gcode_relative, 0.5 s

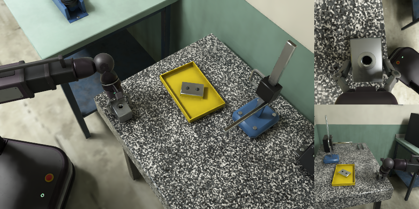R 647 185 22, 30 -35 -89, -76 -65 0, 70. Camera 912 -403 1037, -11 52 -84, 98 18 -1

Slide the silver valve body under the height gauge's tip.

G91 G1 X6.4 Y-7.5 Z-1.5 A0.5 B0.2 C0.1 S70.0
